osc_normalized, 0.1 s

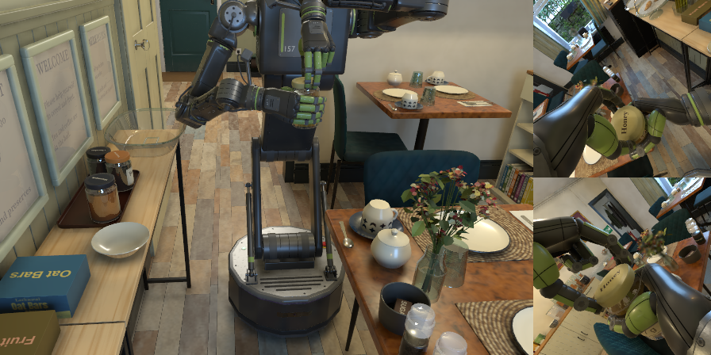R 416 -17 1078, -33 94 -10, 94 34 0, 36, tips 16 13 123, 20 67 123, 5 61 124, -12 69 121, -27 84 109. L 425 -49 1128, -1 -2 -100, -100 -2 1, 56, tips 13 -11 124, 22 -84 125, 4 -81 125, -10 -43 56, -22 -42 50. Camera 1405 -245 1365, -89 9 -45, 9 100 2

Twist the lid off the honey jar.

[0.007, 0.004, -0.003, -0.002, 0.001, -0.042, 0.56, 0.000, 0.000, 0.000, 0.002, 0.007, -0.003, 0.000, 0.000, 0.000, 0.000, -0.010, -0.002, -0.002, 0.009, -0.004, -0.003, 0.013, -0.001, 0.005, 0.004, 0.099, 0.14, 0.012, 0.001, -0.001, 0.000, 0.000, 0.000, 0.003, 0.007, -0.003, 0.000, 0.000, 0.000, 0.000, 0.000, 0.000]
